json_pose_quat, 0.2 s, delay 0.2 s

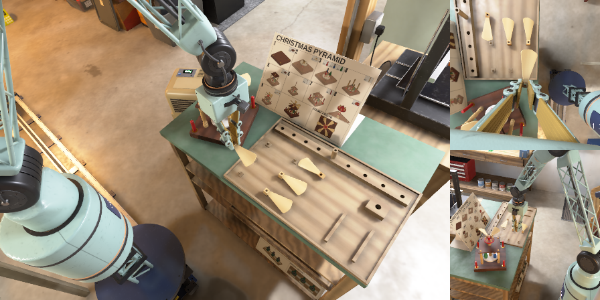R 554 -301 185, 1 -1 -100, -99 16 -1, 15. Base. Camera 194 -720 903, 36 47 -81, 66 -74 -13
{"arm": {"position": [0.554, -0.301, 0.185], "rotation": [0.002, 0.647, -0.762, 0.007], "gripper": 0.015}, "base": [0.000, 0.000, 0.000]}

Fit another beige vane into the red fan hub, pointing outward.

{"arm": {"position": [0.587, -0.248, 0.241], "rotation": [0.005, 0.524, -0.852, -0.007], "gripper": 0.007}}
